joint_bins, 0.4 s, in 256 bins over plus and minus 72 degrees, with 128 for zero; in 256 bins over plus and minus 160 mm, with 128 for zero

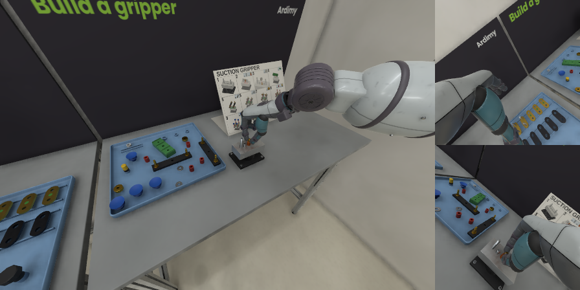R joints 127 76 -92 132 72 -57 35, 616 -248 104, 5 3 -100, 89 45 5, 0, tips 21 44 153, 24 69 155, 9 55 78. L joints 43 81 37 116 88 -104 21, 506 547 357, 0 0 -100, -100 0 0, 119, tips 21 14 152, 30 -130 154, 6 -130 154. Torso joints 370. Base. Head -15 42. Camera 237 -22 447, 72 -19 -67, -26 -97 0

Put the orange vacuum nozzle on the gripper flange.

127 128 128 128 126 129 128 0 128 128 128 128 128 128 128 128 128 128 128 128 128 128 128 128 255 128 128 128 128 128 128 128 128 128 128 128 128 128 128 128
